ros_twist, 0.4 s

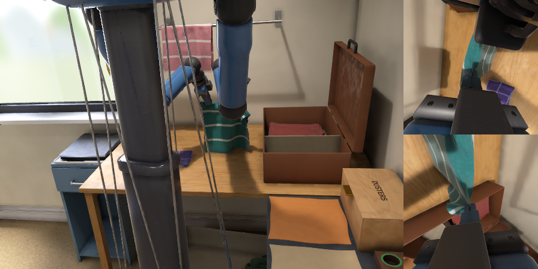R 597 -59 1021, 50 -15 -85, 86 18 47, 2. L 568 75 1030, 49 -9 -87, -86 -18 -47, 3. Base. Camera -895 -507 1516, 85 37 -38, 37 -93 -8

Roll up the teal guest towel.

right_twist: {linear: {x: 0.023, y: 0.006, z: 0.006}, angular: {x: -0.01, y: -0.02, z: 0.00}}
right_gripper: {position: 0.005}
left_twist: {linear: {x: 0.025, y: 0.002, z: 0.007}, angular: {x: 0.01, y: -0.03, z: 0.00}}
left_gripper: {position: 0.005}
cmd_vel: {linear: {x: 0.000, y: 0.000}, angular: {z: 0.000}}
